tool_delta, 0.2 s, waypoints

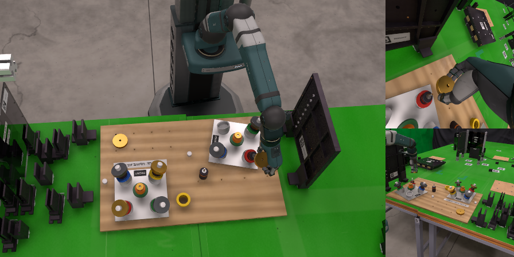R 322 1302 594, -21 94 27, 42 34 -85, 48, tips 15 15 124, 21 78 125, 4 78 125. Base. Camera 1448, 5 88 48, 100 -6 0

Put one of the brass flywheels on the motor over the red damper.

R509482515507499495485t501519497i499487498m500494499
